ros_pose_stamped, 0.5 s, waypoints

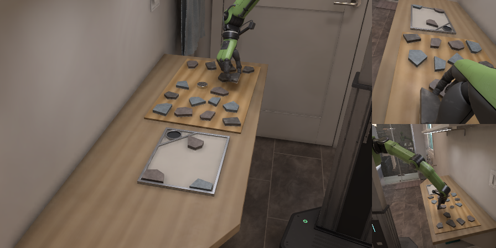R -42 -563 65, -5 33 -94, 97 -22 -13, 34, tips 15 12 124, 16 79 126, 6 45 63, -10 43 56. Base. Camera 1325 -73 732, -76 -39 -53, -46 89 1
pose: {position: {x: -0.0422, y: -0.5627, z: 0.0652}, orientation: {x: -0.777, y: -0.606, z: -0.084, w: 0.148}}
gripper: {position: 0.0342}
thumb: {thumb_x: 0.0148, thumb_y: 0.0123, thumb_z: 0.1244}
index: {index_x: 0.0155, index_y: 0.0786, index_z: 0.1255}
middle: {middle_x: 0.0063, middle_y: 0.0445, middle_z: 0.0627}
ring: {ring_x: -0.0104, ring_y: 0.0430, ring_z: 0.0558}
base: {forward: 0.0000, left: 0.0000, turn_left: 0.000}

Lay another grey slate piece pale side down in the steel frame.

pose: {position: {x: 0.1439, y: -0.6135, z: 0.0650}, orientation: {x: -0.878, y: -0.462, z: -0.039, w: 0.121}}
gripper: {position: 0.0188}
thumb: {thumb_x: 0.0160, thumb_y: 0.0305, thumb_z: 0.1225}
index: {index_x: 0.0164, index_y: 0.0609, index_z: 0.1225}
middle: {middle_x: 0.0063, middle_y: 0.0441, middle_z: 0.0634}
ring: {ring_x: -0.0104, ring_y: 0.0426, ring_z: 0.0561}
